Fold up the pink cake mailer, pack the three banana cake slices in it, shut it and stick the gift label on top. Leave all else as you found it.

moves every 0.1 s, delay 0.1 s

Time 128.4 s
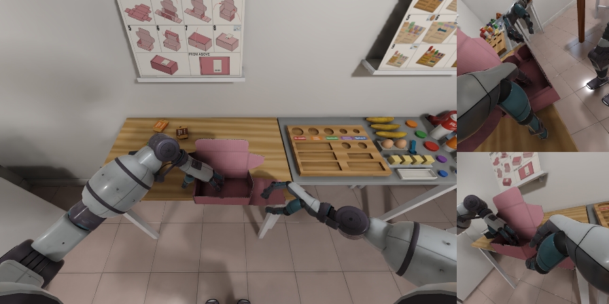C552 R536659318418557496485485598030t521533653i530584655m505583654e661591222 L472672341494600501400494502119t521514652i530371654m506370654e378630261 E500552

R498518538488499511500 Lm500499501
R494519545490499510500 Lm500498502
R493517541492499508500
R494510524
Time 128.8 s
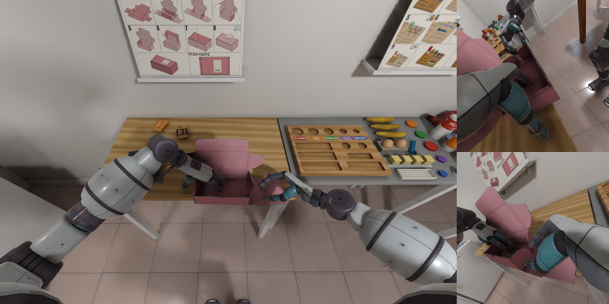C552 R535666333411543487485498599030t521533653i530584655m505583654e650610223 L472672341496600502400496502119t521514652i530371654m506371654e378630260 E500552

R498503508 Lm499497502
hold
R501500500 Lm499496501
hold
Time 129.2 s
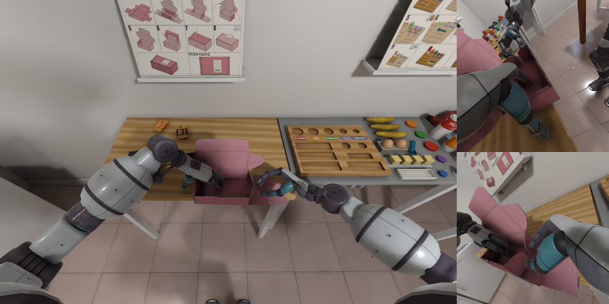C552 R534667336410541486484500599030t521533653i530584655m505583654e646615227 L472672341496600502400496502119t521514652i530371654m506371655e378630260 E500552

hold
R501500503
Lm499495501
hold
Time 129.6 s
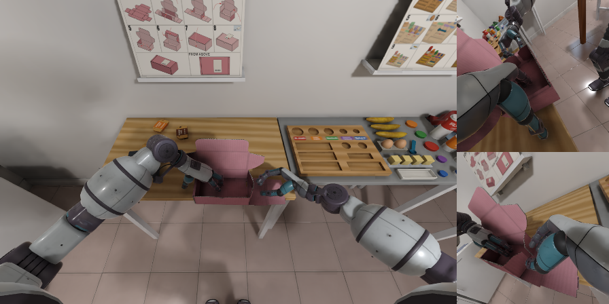C552 R534667337410541486484500599030t521533653i530584655m505583654e646615227 L472672341496600502400496502119t521514652i530371654m506371655e378630259 E500552

Lm499495500
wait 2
Re497503497 Lm499495500
Re491511491 Le507503504
Re485518485 Lm499494500
Re480522483
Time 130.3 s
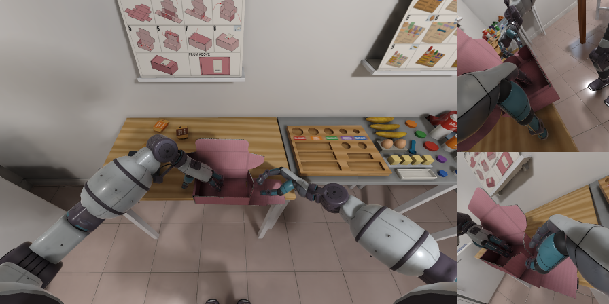C552 R534667337410541486484500599030t521533653i530584655m505583654e644617226 L472672341496600502400496502119t521514652i530371654m506370654e378630259 E500552

Re478523482
Re475524482
R500502500e473525482
Re470525483
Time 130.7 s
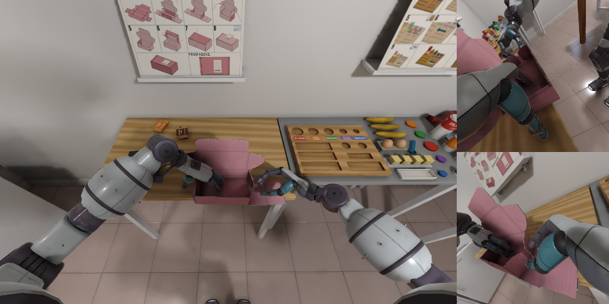C552 R534667337410541486484500599030t521533653i530584655m505583654e636626218 L472672341496600502400496502119t521514652i530371654m506370654e378631259 E500552

Re467525484
Re464525485 Lm499493501
Re462525487
Re460525488
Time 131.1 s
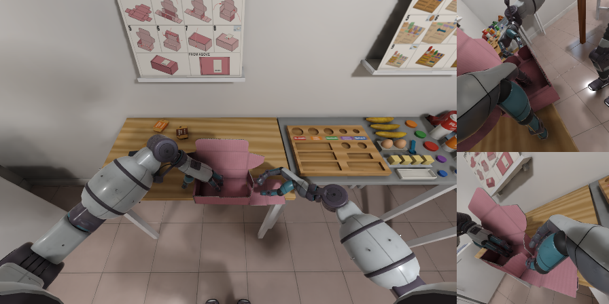C552 R534667337410541486484499599030t521533653i530584655m505583654e623637212 L472672341496600502400496502119t521514652i530371654m506370654e378631259 E500552

R500501501e459523490
Re471516494
Lm499493500
hold
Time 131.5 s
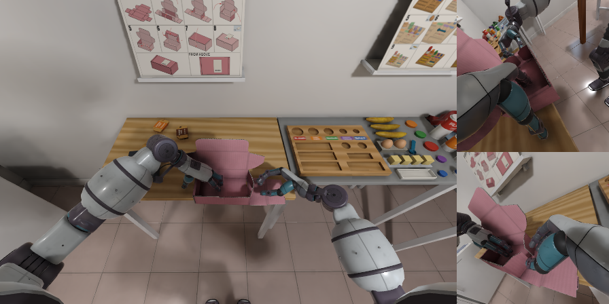C552 R534667337410541486485499599030t521533653i530584655m505583654e608645207 L472672341496600502400496502119t521514652i530371654m506370655e378631259 E500552

Lm499493499
hold
hold
R489502500499499500500
